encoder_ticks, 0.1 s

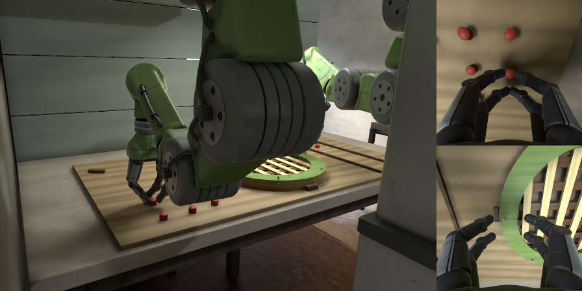R joints 25 5 73 30 128 137 13, 524 -404 94, 0 0 -100, 0 100 0, 52, tips 18 -34 146, 18 34 147, -18 35 146, -18 -34 147. L joints -6 -20 61 74 116 153 31, 451 162 39, 0 0 -100, 0 100 0, 13, tips 19 15 146, 18 -14 147, -18 -4 146, -18 7 146. Torso joints 672. Base. Camera -240 411 350, 82 -51 -25, -52 -85 3
2332,2102,2880,2384,3507,3607,2199,52,18,-34,146,18,34,147,-18,35,146,-18,-34,147,1985,1817,2741,2892,3364,3788,2403,13,19,15,146,18,-14,147,-18,-4,146,-18,7,146,672,0,0,2048

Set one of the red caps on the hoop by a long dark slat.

2332,2102,2880,2384,3507,3607,2199,52,18,-34,146,18,35,146,-18,35,146,-18,-34,147,1973,1800,2838,2834,3304,3855,2355,0,19,5,143,18,1,141,-18,8,140,-18,-5,140,672,0,0,2048
